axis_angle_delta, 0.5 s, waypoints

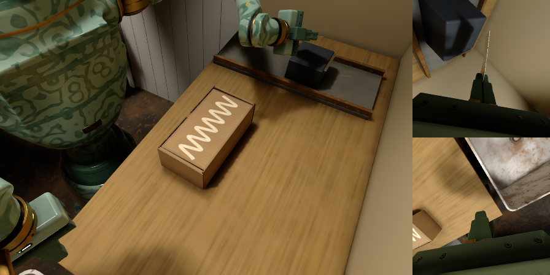R 511 -205 198, 0 5 -100, -8 -100 -5, 0. L 456 589 192, 32 89 -33, -36 43 83, 0. Base. Camera 760 -116 669, -43 41 -81, 69 72 0

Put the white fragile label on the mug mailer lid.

right position: -0.1 0.0 0.0
left position: 6.3 -5.4 0.0; rotation: -0.14 0.00 -0.99 4.1; gripper: 0.3
base: -2.2 1.5 3.9
